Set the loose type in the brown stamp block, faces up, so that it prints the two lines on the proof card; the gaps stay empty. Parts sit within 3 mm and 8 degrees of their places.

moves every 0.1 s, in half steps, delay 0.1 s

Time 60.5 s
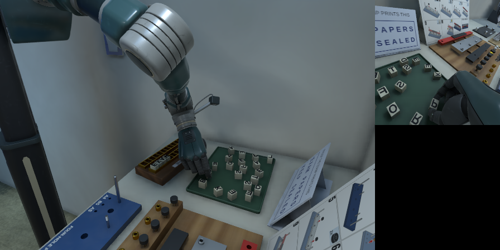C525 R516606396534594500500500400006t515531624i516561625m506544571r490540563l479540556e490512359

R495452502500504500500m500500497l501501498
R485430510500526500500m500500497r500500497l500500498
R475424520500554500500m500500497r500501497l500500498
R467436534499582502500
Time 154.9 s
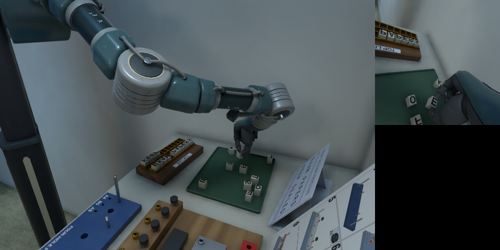C525 R540595411500600500469500595006t515532624i516562625m506544568r491540560l479539554e479528359

R382448530500462500500m500500497r500501498l500500498e471466442
R370468534500458500500
R367480535499456502500m500500497r500501498l500501498
R364492538499456502500
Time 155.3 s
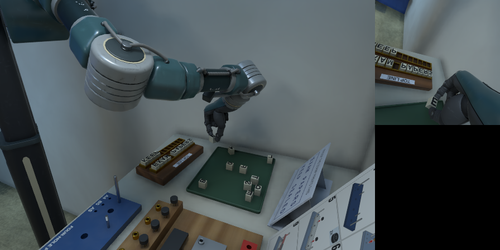C525 R513587419500600500441501581006t515532624i516562625m506544564r490541557l479540552e473522349

R365500536499458502500
R370510534500458500500m500501499r499502499l500501499
R383518532502460501500
R414528525502470501500
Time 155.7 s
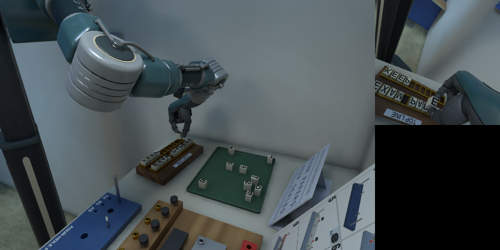C525 R488589425501600500421500561006t515533624i516562625m506545563r490542556l478541551e469523347

R447534516501482503500
R475532507
R492524502500498500500
R497512501
